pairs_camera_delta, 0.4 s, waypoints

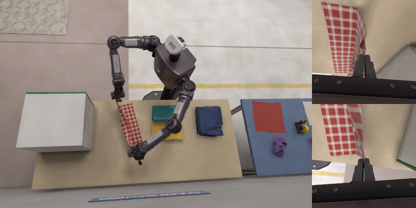R -345 -31 1706, -22 49 84, -91 20 -36, 2. L -205 377 1589, -39 1 92, -88 28 -38, 2. Base. Camera 2686, 10 -33 -94

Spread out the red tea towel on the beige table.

R: position x=-34 y=+17 z=+17 rotation rx=-1.2 ry=-4.5 rz=+1.4 grip=+1 | L: position x=-34 y=+16 z=+18 rotation rx=-3.0 ry=-4.0 rz=+0.7 grip=-2 | base forward=+0 left=+0 turn_left=+0.0
